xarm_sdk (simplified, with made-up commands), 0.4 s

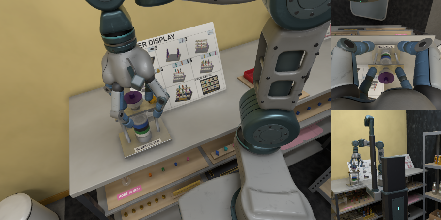R 306 237 252, -1 0 -100, 58 82 0, 76, tips 0 -47 157, 48 0 157, 0 47 157, -47 0 157. Base. Camera -35 208 553, 72 -7 -69, -20 -97 -11
arm.set_servo_cartesian([305.9, 237.1, 251.8, -180.0, -0.4, 144.8])
arm.set_gripper_position(402)
arm.move_thumb(0.0, -47.5, 157.3)
arm.move_index(47.9, 0.0, 157.5)
arm.move_middle(0.0, 47.4, 157.4)
arm.move_ring(-47.3, 0.0, 157.4)
base.move(0.0, 0.0, 0.0)

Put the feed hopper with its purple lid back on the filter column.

finish()
